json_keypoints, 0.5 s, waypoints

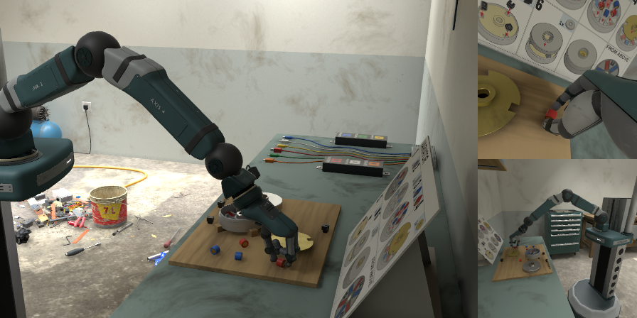R 746 -207 851, 8 14 -99, 86 -51 0, 10, tips 15 29 124, 15 64 125, 6 44 74. Base. Camera 773 -1189 1382, -11 95 -31, 99 12 0
{"arm": {"points": [736.7, -223.2, 969.5, 733.2, -199.4, 851.0, 758.7, -214.3, 851.0], "thumb": [15.2, 29.3, 124.3], "index": [15.3, 64.2, 125.1], "middle": [6.5, 43.8, 74.3]}, "base": [0.0, 0.0, 0.000]}

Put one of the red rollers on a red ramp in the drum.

{"arm": {"points": [736.7, -222.7, 969.8, 736.5, -201.3, 851.2, 755.5, -212.5, 851.2], "thumb": [15.2, 35.3, 124.3], "index": [15.8, 58.7, 125.2], "middle": [6.4, 44.1, 73.9]}}
